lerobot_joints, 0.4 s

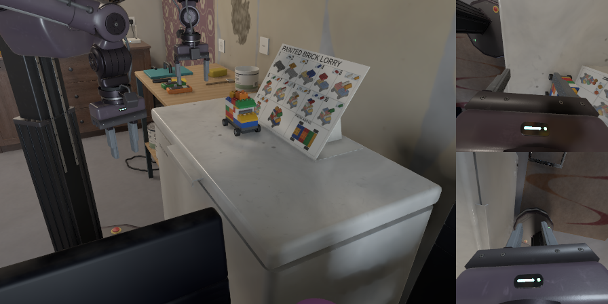R joints 103 60 -120 124 -71 -4 2, 361 -231 123, 0 0 -100, -51 -86 0, 38. L joints 115 63 -122 134 -76 1 111, 330 251 165, 1 0 -100, 73 68 0, 90. Torso joints 813. Base. Camera 802 -813 475, -27 84 -46, 95 31 0
{"right_j1.pos": 103.4, "right_j2.pos": 59.7, "right_j3.pos": -120.1, "right_j4.pos": 123.9, "right_j5.pos": -70.6, "right_j6.pos": -4.2, "right_j7.pos": 2.0, "right_grip.pos": 35, "left_j1.pos": 114.6, "left_j2.pos": 63.1, "left_j3.pos": -122.2, "left_j4.pos": 133.8, "left_j5.pos": -75.9, "left_j6.pos": 0.9, "left_j7.pos": 110.7, "left_grip.pos": 82, "t1.pos": 812.9, "forward.pos": 0.0, "left.pos": 0.0, "turn_left.pos": 0.0}

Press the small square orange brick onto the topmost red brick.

{"right_j1.pos": 103.4, "right_j2.pos": 59.6, "right_j3.pos": -120.1, "right_j4.pos": 123.9, "right_j5.pos": -70.6, "right_j6.pos": -4.2, "right_j7.pos": 2.0, "right_grip.pos": 35, "left_j1.pos": 114.4, "left_j2.pos": 63.5, "left_j3.pos": -122.3, "left_j4.pos": 134.3, "left_j5.pos": -76.0, "left_j6.pos": 0.6, "left_j7.pos": 110.7, "left_grip.pos": 82, "t1.pos": 813.0, "forward.pos": 0.1, "left.pos": 0.0, "turn_left.pos": 0.0}
